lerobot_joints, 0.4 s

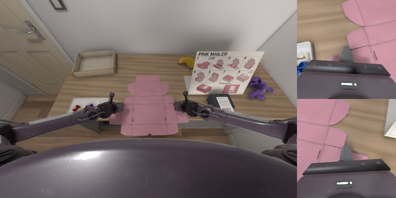R joints 38 61 -86 104 -3 -30 76, 485 -207 862, 61 21 -76, 32 -95 -1, 0. L joints 33 61 -83 105 -2 -32 74, 477 205 859, 62 -19 -76, -29 -96 0, 0. Torso joints 857. Base. Head 0 60. Camera 120 0 1551, 50 0 -87, 0 -100 0
{"right_j1.pos": 37.9, "right_j2.pos": 61.3, "right_j3.pos": -86.5, "right_j4.pos": 103.6, "right_j5.pos": -2.8, "right_j6.pos": -29.9, "right_j7.pos": 75.8, "right_grip.pos": 0, "left_j1.pos": 33.4, "left_j2.pos": 61.1, "left_j3.pos": -82.8, "left_j4.pos": 104.8, "left_j5.pos": -1.6, "left_j6.pos": -32.5, "left_j7.pos": 74.4, "left_grip.pos": 0, "t1.pos": 857.2, "forward.pos": 0.0, "left.pos": 0.0, "turn_left.pos": 0.0, "pan.pos": 0.1, "tilt.pos": 60.0}

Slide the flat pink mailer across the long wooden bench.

{"right_j1.pos": 38.6, "right_j2.pos": 63.3, "right_j3.pos": -85.6, "right_j4.pos": 107.1, "right_j5.pos": -5.4, "right_j6.pos": -31.1, "right_j7.pos": 76.2, "right_grip.pos": 36, "left_j1.pos": 33.9, "left_j2.pos": 62.4, "left_j3.pos": -81.9, "left_j4.pos": 107.0, "left_j5.pos": -3.4, "left_j6.pos": -33.4, "left_j7.pos": 75.3, "left_grip.pos": 0, "t1.pos": 857.2, "forward.pos": 0.2, "left.pos": 0.1, "turn_left.pos": 0.0, "pan.pos": 0.1, "tilt.pos": 59.9}
